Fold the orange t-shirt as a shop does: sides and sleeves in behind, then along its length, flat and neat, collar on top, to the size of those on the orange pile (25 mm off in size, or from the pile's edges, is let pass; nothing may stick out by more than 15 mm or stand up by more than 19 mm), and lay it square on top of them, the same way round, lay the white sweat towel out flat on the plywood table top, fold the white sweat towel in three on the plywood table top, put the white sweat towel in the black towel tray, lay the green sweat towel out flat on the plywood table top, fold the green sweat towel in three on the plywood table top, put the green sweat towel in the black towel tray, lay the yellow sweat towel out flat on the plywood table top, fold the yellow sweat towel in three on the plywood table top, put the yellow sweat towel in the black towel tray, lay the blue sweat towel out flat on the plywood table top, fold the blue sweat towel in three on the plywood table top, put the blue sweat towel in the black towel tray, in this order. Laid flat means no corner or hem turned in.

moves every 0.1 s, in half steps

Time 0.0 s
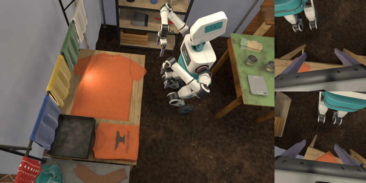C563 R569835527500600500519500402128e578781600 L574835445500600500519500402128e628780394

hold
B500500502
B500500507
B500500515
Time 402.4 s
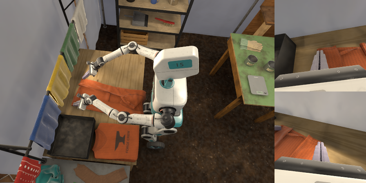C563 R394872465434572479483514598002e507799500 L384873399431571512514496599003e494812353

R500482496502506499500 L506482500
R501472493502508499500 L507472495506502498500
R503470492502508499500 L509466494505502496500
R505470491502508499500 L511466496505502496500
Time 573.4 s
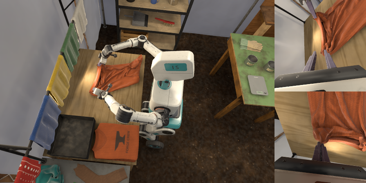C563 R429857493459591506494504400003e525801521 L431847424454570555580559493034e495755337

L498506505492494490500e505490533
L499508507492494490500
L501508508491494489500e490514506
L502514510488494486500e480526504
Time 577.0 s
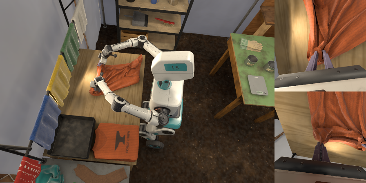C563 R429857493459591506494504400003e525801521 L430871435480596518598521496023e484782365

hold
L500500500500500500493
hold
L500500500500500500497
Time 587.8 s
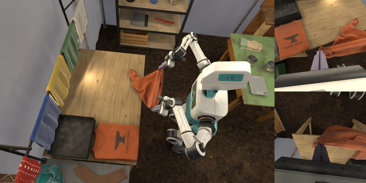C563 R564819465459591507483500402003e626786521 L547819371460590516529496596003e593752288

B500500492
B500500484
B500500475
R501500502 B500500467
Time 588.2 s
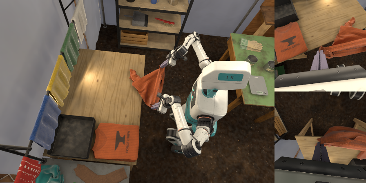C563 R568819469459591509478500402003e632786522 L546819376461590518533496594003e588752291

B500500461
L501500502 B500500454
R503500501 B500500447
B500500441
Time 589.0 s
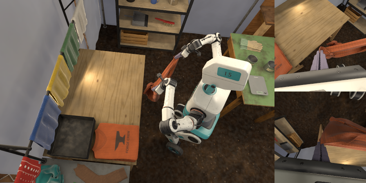C563 R603819497465591524444500417003e679786523 L550819418470590531565496576003e559752320

L500498500 B500500421
B500500419
L500500500500502500500 B500500417
L500500500 B500500417
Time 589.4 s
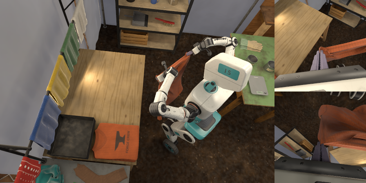C563 R632819507472591531425500433003e711786514 L560819444479591537582496557003e545752347

B500500417
B500500418
B500500420
B500500423
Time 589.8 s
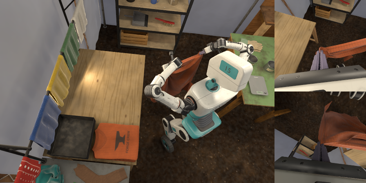C563 R661819510480591537411500454003e741786496 L576819466489591541593496535003e538752376

B500500426
B500500430
B500500435
B500500440
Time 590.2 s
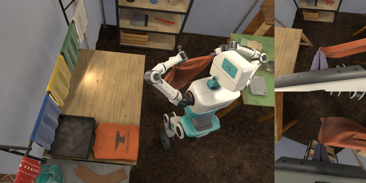C563 R686819506489591541404500473003e762786476 L594819481497590542599496515003e538752402

B500500445
R500498500 B500500452
B500500459
L497500499 B500500466
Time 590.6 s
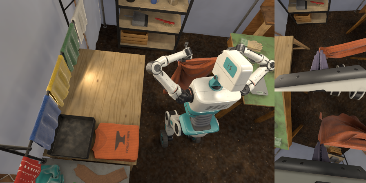C563 R702819501494591542401500487003e773786460 L608819489503590542600496501003e541752419

R498500501 B500500473
B500500481
B500500489
L497498499500498500500 B502500496
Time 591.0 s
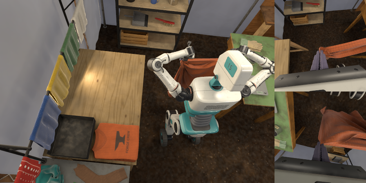C563 R708819499497591542400500492003e777786453 L612819491506590542600496496003e543752426

B509500499
B521500500
B534500500
R500502504 B545500500
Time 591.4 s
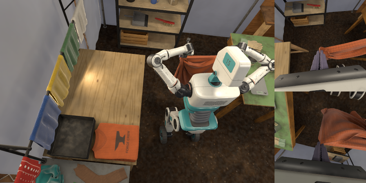C563 R707819509497591542400500492003e777786461 L611819502505590543600496497003e542752434

B554500500
B560500500
B562500499
B562500499
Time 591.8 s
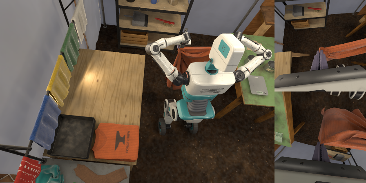C563 R705819535497591542400500492003e775786486 L609819528505590542600495497003e541752460

B559500499
B554500500
B545500500
B534500500
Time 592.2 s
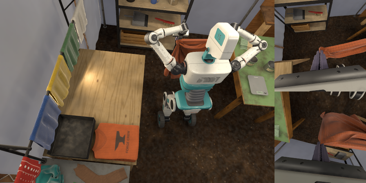C563 R703819558497591542400500492003e773786509 L608819551505591542600495497003e539752484

B522500500
B509500500
B501500503
B499500509
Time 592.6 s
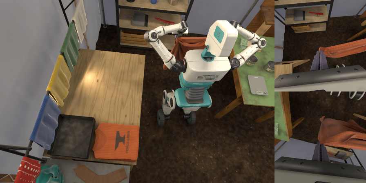C563 R702819561496591542400500492003e772786516 L607819554505590542600496497003e538752489

B500500517
B500500525
B500500532
B501500538
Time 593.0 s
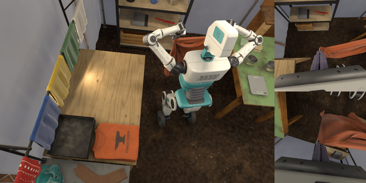C563 R693819565493591541401500484003e768786523 L599819550502590543600495506003e536752481

R498500501 L497500499 B501500545
B500500551
B500500557
B500500562
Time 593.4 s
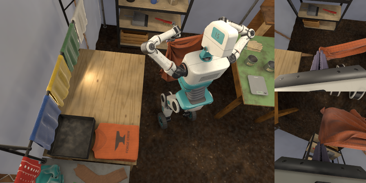C563 R674819570487591540405500468003e755786540 L583819540495590542598495521003e533752463

B500500567
B500500571
B500500575
L499500498 B500500578
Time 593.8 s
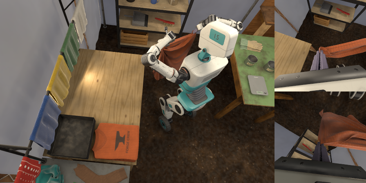C563 R648819572478591536414500448003e734786560 L566819522486590540591495542003e533752437

B500500581
B500500582
B500500583
R500498500 B500500584
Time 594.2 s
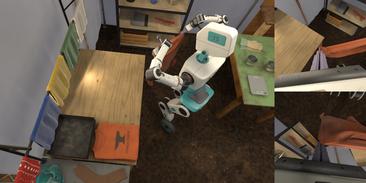C563 R618819567470591529430500429003e704786577 L551819498476590536577495563003e540752407

B500500584
B500500582
R500500500 B500500581
B500500579
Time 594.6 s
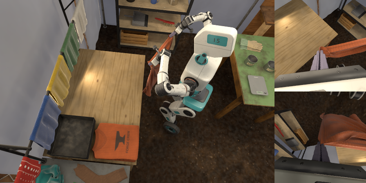C563 R590819555464591521450500413003e671785586 L543819472468590529559495580003e555752381

B500500576
B500500572
B500500569
B500500564
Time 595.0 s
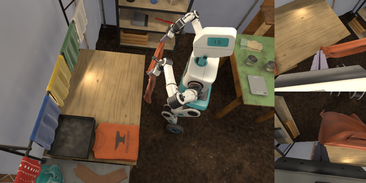C563 R569819539460591513470500405003e641785587 L541819448463590521540495591003e573752361

B500500559
B500500553
R503500501 B500500547
B500500541
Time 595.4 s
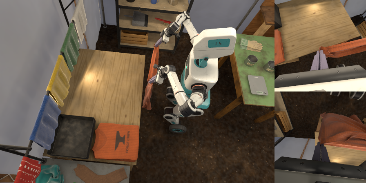C563 R557819525459591506485500401003e619786583 L543819430460590515526495597003e589752349

B500500535
B500500528
R501498502 L498500501 B500500520
B500500512
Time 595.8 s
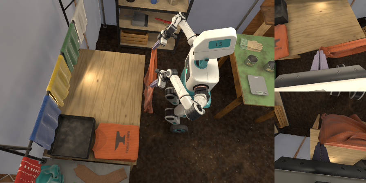C563 R552819517458591503493500400003e608786580 L545819422459590512518495598003e598752344

R501500504 L501500502 B500500505
R501500502
hold
hold
